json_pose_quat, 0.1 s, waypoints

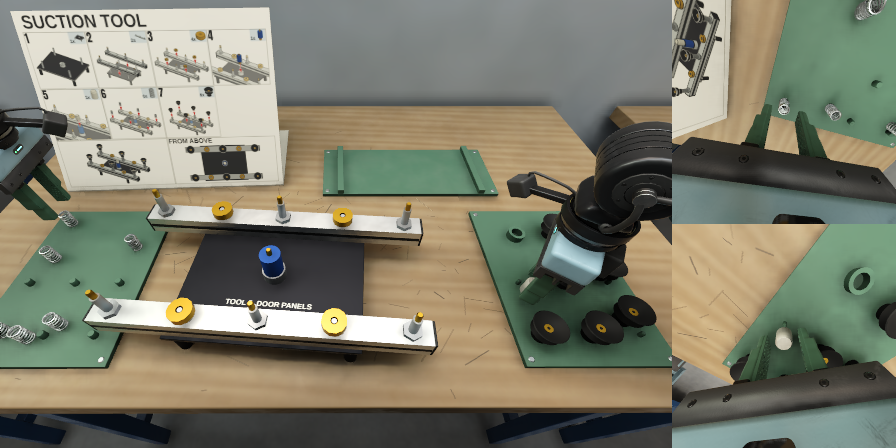R 425 -287 882, 0 0 -100, 80 -60 0, 37. L 558 464 910, 0 0 -100, -100 -7 0, 33. Base. Head 0 50. Camera 200 0 1281, 65 0 -76, 0 -100 0
{"right": {"position": [0.425, -0.287, 0.882], "rotation": [0.000, 0.894, 0.449, -0.002], "gripper": 0.037}, "left": {"position": [0.558, 0.464, 0.910], "rotation": [0.001, -0.732, 0.681, -0.001], "gripper": 0.033}, "base": [0.000, 0.000, 0.000], "head": [-0.001, 0.869]}

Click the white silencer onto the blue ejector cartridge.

{"right": {"position": [0.426, -0.287, 0.883], "rotation": [0.001, 0.895, 0.447, -0.002], "gripper": 0.000}, "head": [0.000, 0.876]}
